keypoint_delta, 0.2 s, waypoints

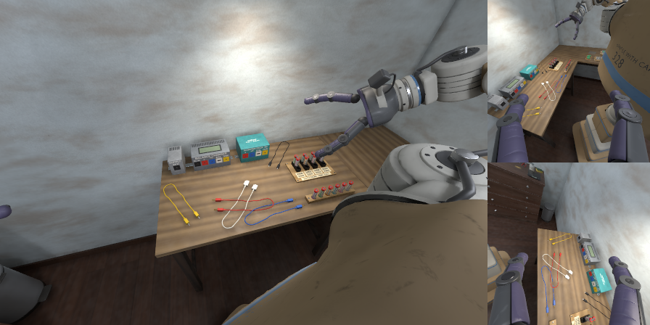R 167 227 373, -82 53 21, -2 -40 92, 126, tips 0 -74 146, 0 74 147. L -267 202 63, 74 43 51, 57 0 -82, 126, tips 0 75 146, 0 -74 147. Base. Head -44 43. Camera 1533, 0 68 73, 100 0 0

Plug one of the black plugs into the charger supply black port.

R502501501499499500500499500 L502499501500501500500501500 B491463530
